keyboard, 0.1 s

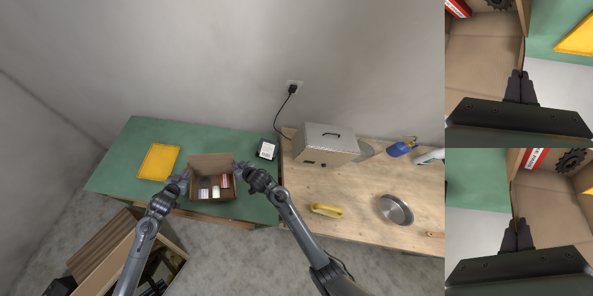R 65 690 316, -38 67 64, -85 2 -52, 6. L -181 692 275, 19 54 82, -97 -2 24, 6. Base. Camera 874, 0 86 52, 100 0 0

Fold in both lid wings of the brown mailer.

R> a2 s2 i1 e4 x6 L> d2 s1 i1 q4 l1 x6
